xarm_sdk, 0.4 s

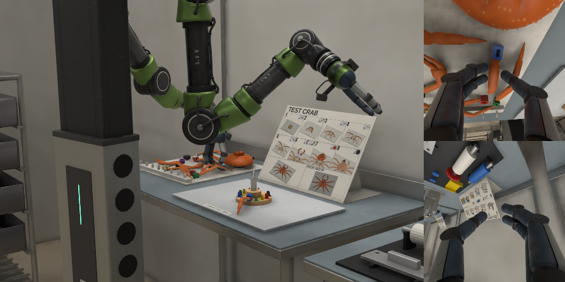R 314 -602 1229, 46 -54 -71, 72 70 -6, 25, tips 0 -21 145, 12 20 147, -12 21 147. L 575 227 916, -18 -13 -97, -4 -99 14, 21, tips 0 20 146, 12 -18 147, -12 -19 147. Base. Camera -1042 -1391 1436, 69 70 -18, 71 -71 -2
right.set_servo_cartesian([314.1, -602.5, 1229.5, -174.8, 44.9, 137.9])
right.set_gripper_position(167)
right.move_thumb(0.0, -21.3, 145.5)
right.move_index(11.5, 20.4, 146.7)
right.move_middle(-11.5, 20.9, 146.9)
left.set_servo_cartesian([574.8, 226.9, 916.0, 171.6, 10.2, -3.8])
left.set_gripper_position(142)
left.move_thumb(0.0, 19.7, 145.5)
left.move_index(11.5, -18.5, 146.5)
left.move_middle(-11.5, -18.5, 146.6)
base.move(0.0, 0.0, 0.0)

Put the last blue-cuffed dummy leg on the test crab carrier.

right.set_servo_cartesian([313.7, -602.4, 1229.6, -174.8, 44.9, 137.9])
right.move_thumb(0.0, -21.0, 144.8)
right.move_index(11.5, 20.9, 146.7)
right.move_middle(-11.5, 21.0, 146.8)
left.set_servo_cartesian([574.6, 226.7, 914.6, 171.7, 9.7, -3.8])
left.set_gripper_position(75)
left.move_thumb(0.0, 15.2, 145.5)
left.move_index(11.5, -14.0, 146.5)
left.move_middle(-11.5, -14.0, 146.6)
